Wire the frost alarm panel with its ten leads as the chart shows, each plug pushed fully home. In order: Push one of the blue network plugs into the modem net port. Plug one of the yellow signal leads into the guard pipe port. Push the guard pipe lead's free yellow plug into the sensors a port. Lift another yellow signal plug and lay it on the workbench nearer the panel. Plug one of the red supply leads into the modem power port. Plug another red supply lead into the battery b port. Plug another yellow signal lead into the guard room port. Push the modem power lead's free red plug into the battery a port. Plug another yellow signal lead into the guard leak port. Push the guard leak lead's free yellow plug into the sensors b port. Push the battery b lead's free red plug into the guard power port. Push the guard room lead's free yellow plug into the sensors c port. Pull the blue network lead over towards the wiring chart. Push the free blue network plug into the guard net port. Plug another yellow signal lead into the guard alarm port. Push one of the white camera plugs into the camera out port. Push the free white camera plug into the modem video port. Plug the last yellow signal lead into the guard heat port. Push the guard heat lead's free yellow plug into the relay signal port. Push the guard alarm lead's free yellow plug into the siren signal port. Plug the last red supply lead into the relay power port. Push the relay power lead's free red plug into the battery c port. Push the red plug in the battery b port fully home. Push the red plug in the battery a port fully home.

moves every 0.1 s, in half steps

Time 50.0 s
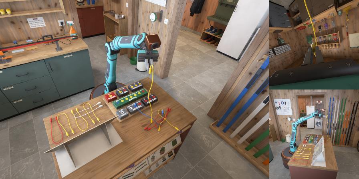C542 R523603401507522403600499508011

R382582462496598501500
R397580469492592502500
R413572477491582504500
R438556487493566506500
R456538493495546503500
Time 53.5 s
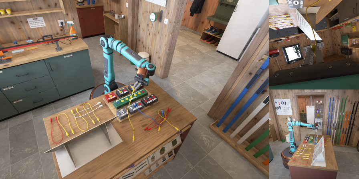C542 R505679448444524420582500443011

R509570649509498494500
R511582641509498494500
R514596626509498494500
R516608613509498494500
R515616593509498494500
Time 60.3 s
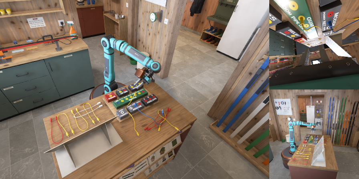C542 R510700478431561461548499412032

R496480393519576435500
R505492378514570430500
R511504361504566423500
R519514347497562419500
R521520338491560418500
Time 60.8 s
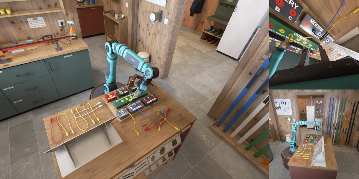C542 R511699451465593502493500400032

R522524332483558420500
R518534335476560427500
R515544337472564436500
R509562347473568449500
R504580354473570459500
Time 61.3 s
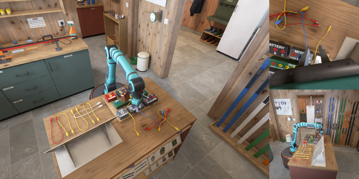C542 R515706417513599493451500413032

R499594371475568470500
R495600391479562480500
R494592415485552487500
R495580438488540492500
R498558464491526496500
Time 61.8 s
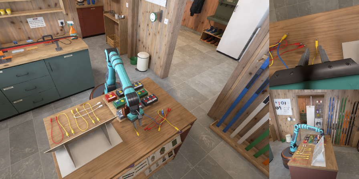C542 R515724396521594475421501438032

R501536484494514499500
R499518496
R500510498
hold
hold
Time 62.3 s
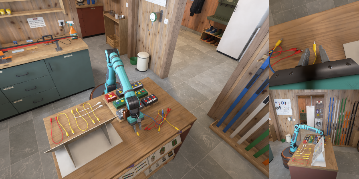C542 R515730392520593470416500446032

R498500502
hold
R498498502
hold
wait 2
R499508504502500502500
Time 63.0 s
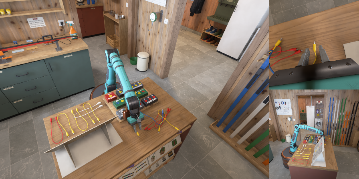C542 R515731392519593470416500445032

R499520506507498503500
R499538506509498502500
R499550506509498502500
R499550506507498503500
R499540506
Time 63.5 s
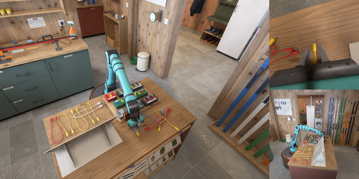C542 R515739393518595475417501444032

R499524504
R498512502
hold
hold
R500498502500500500468
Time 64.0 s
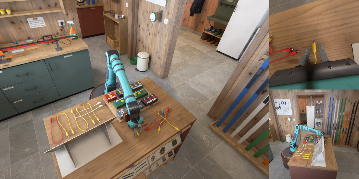C542 R515742393518595475417501444032

hold
hold
R498498500
R498492500
R498484500
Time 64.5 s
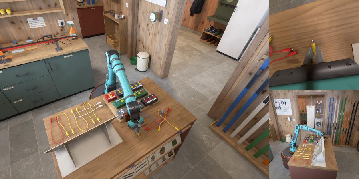C542 R515742393518595475417501444011

R498466502
R498446502
R498440502
R498446500
R498462502
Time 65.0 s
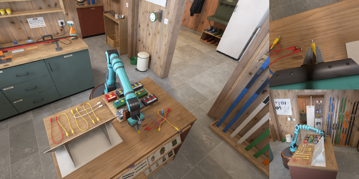C542 R515732393518595476417501444011

R498478502
hold
hold
R500496500
hold
hold
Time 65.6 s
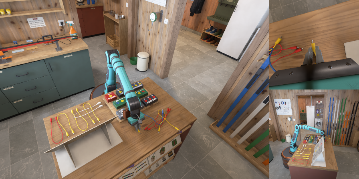C542 R515731393518595476417501444011

R499492504
R498482509500496500500
R499466523502488502500
R500450537505476503500
R501430561508462507500
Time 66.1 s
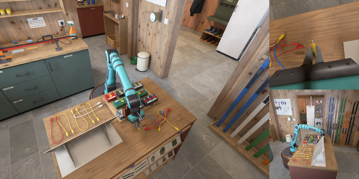C542 R515727395518596477420501440011

R501414582510448510500
R501400604511436514500
R501392620512426518500
R501398633513424522500
R503408640512426526500
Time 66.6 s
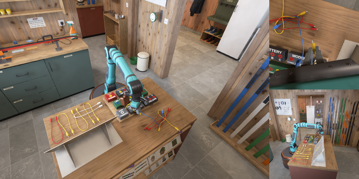C542 R515706418514599493458499409011

R507428648513434532500
R508444654512440538500
R511464661509448545500
R514476665506454550500
R515486667503458553500
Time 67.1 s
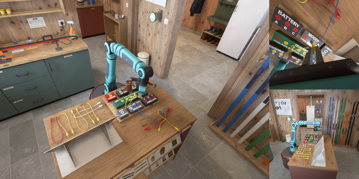C542 R518697450486599500496499400011

R515490667501460553500
R514494663497460554500
R513496661493456555500
R509506658489452555500
R506516654485448554500
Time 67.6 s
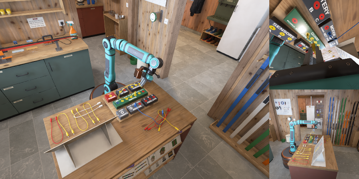C542 R520697479455588488524499403011

R503528649481442553500
R501536641474438552500
R500542635470436551500
R499546629467436548500
R500552618467440540500
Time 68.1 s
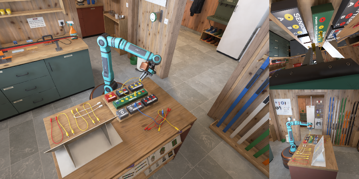C542 R521705511439558446566499425011

R501556604470448533500
R503556581474458524500
R502552559481470516500
R502542536488482509500
R500530518
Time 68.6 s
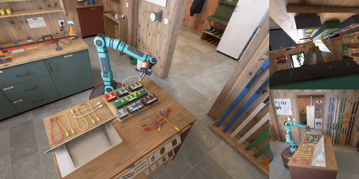C542 R522716525449539423583500444011

R500518508
R496510503
R496504503
hold
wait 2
R498498502496500503500
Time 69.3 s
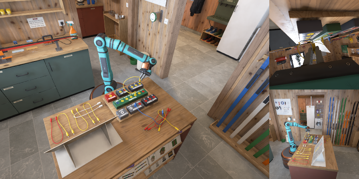C542 R522718525449539423583500445011

R499498504491500504500
R499498506489500506500
R499498506489500506500
R497498507491500506500
R497498505
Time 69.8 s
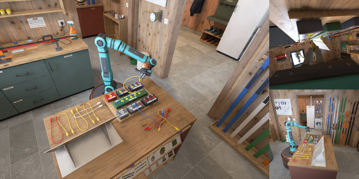C542 R522718526448532421583500445011

hold
R498498500498500500500
hold
hold
hold
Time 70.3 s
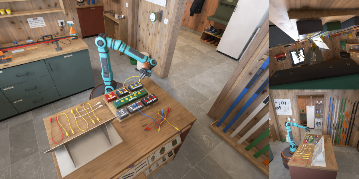C542 R522718526447530420583500445011

hold
R496500503
R496506503
R498510502
R498512502
R498512502
R498512500
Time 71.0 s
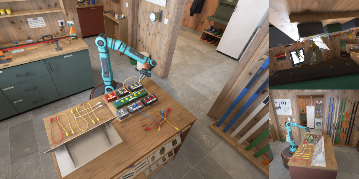C542 R522720526447530420583500445011

R498512500
R498512500
R498512502
R498512502
R498512502
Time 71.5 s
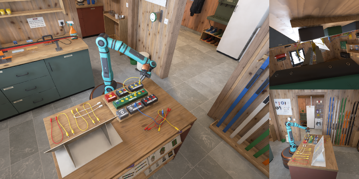C542 R522723526447530420583500445011

R498514500
R498516500
R496514501
R496518501502500500500
R496520501
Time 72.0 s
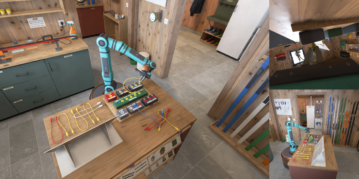C542 R522725526447529420583499445011

R496518501
R498498502500500500500
R498496500504500499500
hold
R496496501502500498500
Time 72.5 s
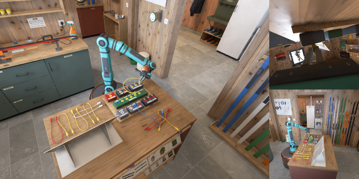C542 R522726526447529420583500445011

hold
hold
R496496503500500500500
hold
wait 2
R496496503500502500513
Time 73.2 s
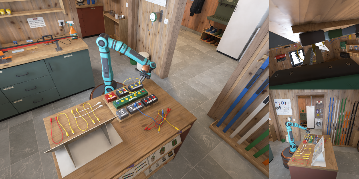C542 R522726526448530420584499445011

hold
hold
R498498500500500502500
hold
R498498500
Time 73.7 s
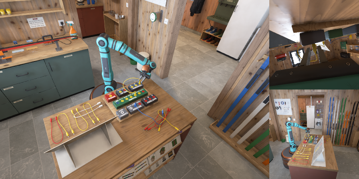C542 R522726526447530421583500445024

hold
R501494504
R504488509
R508478517
R511468522
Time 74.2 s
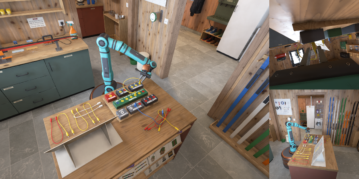C542 R523724527447530420583500445024

R513448524
R513428524502498498500
R510402520504494497500
R507382513507490494508
R501364506513484493500
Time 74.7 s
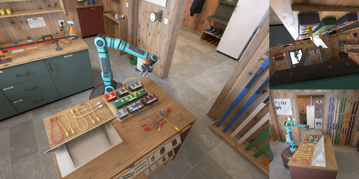C542 R526707531451533420585500448032

R500354498518478490500
R503360487520470490500
R511374473522466489500
R526402450521462492500
R542430426519460492500
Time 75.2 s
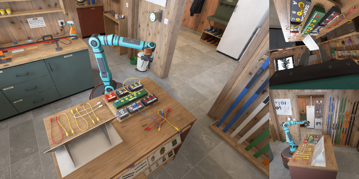C542 R527683527468547418593501464032

R561462401515456495500
R575488382511456496500
R585508368510454498500
R589518361507454496500
R591522358508454498500
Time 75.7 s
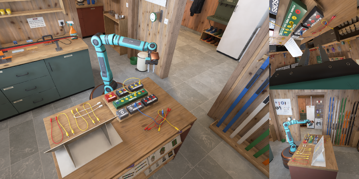C542 R544681501497557418600501497032

R591522358508454498500
R588524357506454499500
R586528357506454499500
R581534358506456499500
R577540359506458499500
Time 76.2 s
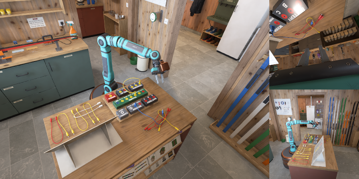C542 R562686472521562424596501528032

R568550359504462499500
R564558358504464499500
R558566357502464500500
R556568357502464500500
R554570358502466500500
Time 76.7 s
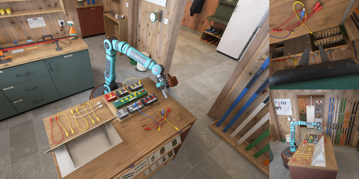C542 R576698444539564434586501552032

R554572360502466500500
R554572360502466500500
R553572362502468500500
R548572371502470500500
R542570387502474500500
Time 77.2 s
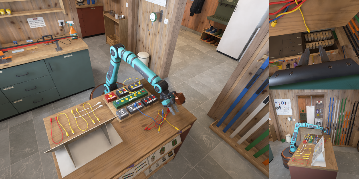C542 R586712418551566445573500568032

R532562409500478500500
R525552433500482500500
R514538458
R508524478
R502514491
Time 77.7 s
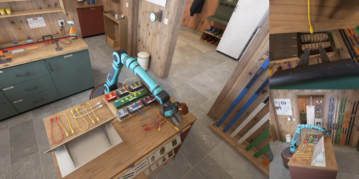C542 R592723404557566451565500576032

R500506498
hold
hold
hold
hold
R497508505500502502497
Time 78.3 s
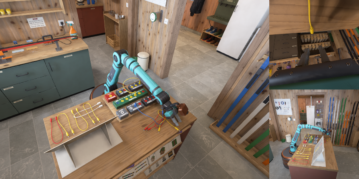C542 R592724404557566451565500576032

R495520505502508502500
R494540509505516505500
R494556509505522505500
R494564511505522505500
R496562509503518505500
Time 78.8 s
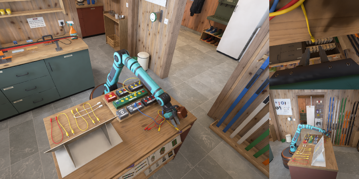C542 R591734406549569447573500568029

R495548505
R497536505
R496522503
hold
R498502500
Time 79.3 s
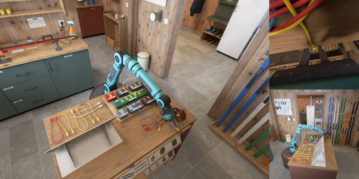C542 R591740406547570446575500566029

hold
R498498500500500500471
hold
hold
R498496502
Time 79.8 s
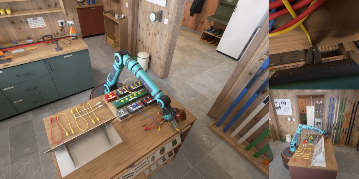C542 R591741406546570446575501566005

hold
hold
R498490502
R498480500
R498464500
R498446500
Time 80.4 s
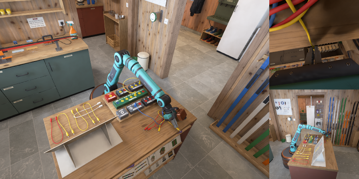C542 R591738406546570446575501566005

R498440502
R498446502
R498460502
hold
hold
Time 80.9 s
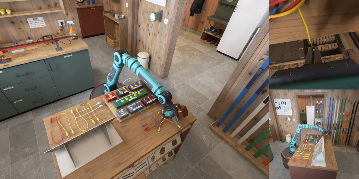C542 R591729406546570446575501566005

hold
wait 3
R496494501
hold
hold
R498500500
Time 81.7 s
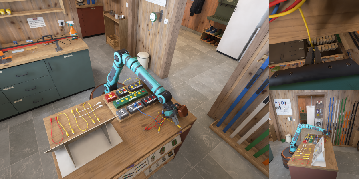C542 R591729406547570446575501566005

R498508502
R498522502
R498532502
R498540500
R498542500502500498500
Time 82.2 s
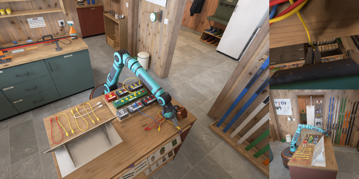C542 R591734406547570446575501566005

R498534500
R498524502500500498525
R498512502500500500500
hold
hold
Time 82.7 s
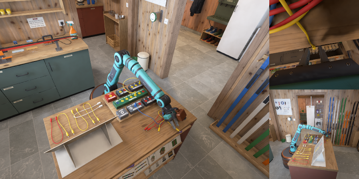C542 R591739406547570446575500566030

R498496500
R498486500
R498474500
R498454502
R498436502
R496422503
